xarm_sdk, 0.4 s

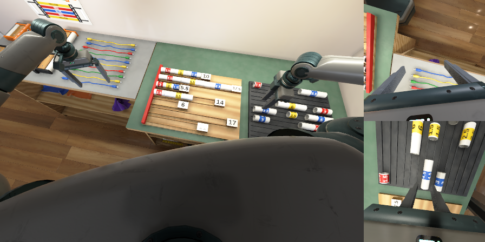R 376 -509 896, 0 0 -100, -93 38 0, 42. L 648 328 948, 0 0 -100, 0 100 0, 128. Base. Head -12 68. Camera 111 -13 1534, 37 -8 -93, -21 -98 0
right.set_servo_cartesian([376.1, -508.7, 895.8, -179.9, 0.2, -112.3])
right.set_gripper_position(279)
left.set_servo_cartesian([648.3, 328.0, 947.5, -180.0, -0.1, -180.0])
left.set_gripper_position(850)
base.move(0.0, 0.0, 0.0)
head.move(-12.0, 67.6)

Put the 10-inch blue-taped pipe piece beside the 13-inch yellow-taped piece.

right.set_servo_cartesian([328.2, -621.5, 895.8, -179.8, -0.1, -112.4])
head.move(-11.9, 67.6)
